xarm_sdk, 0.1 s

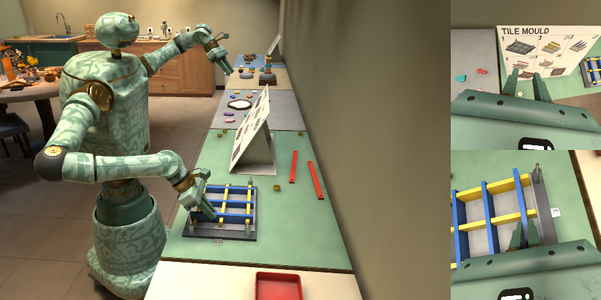R 511 -427 48, 59 0 -81, 0 -100 0, 9. L 506 253 335, 62 -19 -76, -30 -95 -1, 30. Base. Camera 641 -1182 652, -10 89 -45, 99 10 -2
right.set_servo_cartesian([511.1, -427.4, 47.9, -180.0, -35.8, 0.1])
right.set_gripper_position(71)
left.set_servo_cartesian([505.6, 252.5, 334.8, -179.6, -40.2, -17.8])
left.set_gripper_position(233)
base.move(0.0, 0.0, 0.0)

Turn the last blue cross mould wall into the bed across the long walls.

right.set_servo_cartesian([513.6, -427.4, 45.4, -179.9, -36.0, 0.1])
right.set_gripper_position(0)
left.set_servo_cartesian([506.3, 252.6, 334.4, -179.6, -40.2, -17.8])
base.move(0.1, 0.1, 0.0)
